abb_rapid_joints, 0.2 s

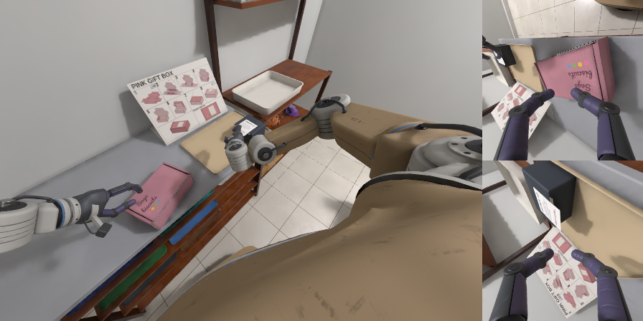R joints 67 35 -106 104 10 -88 -42, 536 -272 132, 83 -34 -44, -13 65 -75, 28, tips 0 -23 146, 0 22 147. L joints 59 42 -61 111 -61 -20 68, 437 124 146, 35 -54 -76, -18 76 -62, 26, tips 0 21 147, 0 -21 147. Torso joints 558. Base. Head -32 52. Camera 83 -39 600, 53 -33 -79, -52 -85 0
T_ROB_R: MoveAbsJ [66.7,35.1,-105.6,103.7,9.6,-88.2,-42.2], vmax, fine, tool0;
T_ROB_R: g_MoveTo 27.9;
T_ROB_R: Set_thumb [0.0,-22.5,146.0];
T_ROB_R: Set_index [0.0,21.9,146.6];
T_ROB_L: MoveAbsJ [58.6,42.4,-61.2,111.2,-61.3,-20.0,68.0], vmax, fine, tool0;
T_ROB_L: g_MoveTo 25.6;
T_ROB_L: Set_thumb [0.0,21.3,146.5];
T_ROB_L: Set_index [0.0,-20.9,146.8];
Set_torso [557.6];
Set_base [0.0,0.0,0.0];
Set_head [-31.6,51.6];

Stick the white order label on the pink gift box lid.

T_ROB_R: MoveAbsJ [62.4,32.6,-98.5,98.4,-0.9,-94.7,-58.2], vmax, fine, tool0;
T_ROB_R: g_MoveTo 27.3;
T_ROB_R: Set_thumb [0.0,-22.1,146.4];
T_ROB_R: Set_index [0.0,21.6,146.7];
T_ROB_L: MoveAbsJ [58.6,42.4,-61.2,111.1,-61.3,-19.9,68.0], vmax, fine, tool0;
T_ROB_L: g_MoveTo 25.3;
T_ROB_L: Set_thumb [0.0,21.9,146.7];
T_ROB_L: Set_index [0.0,-20.8,146.9];
Set_head [-31.5,51.6];
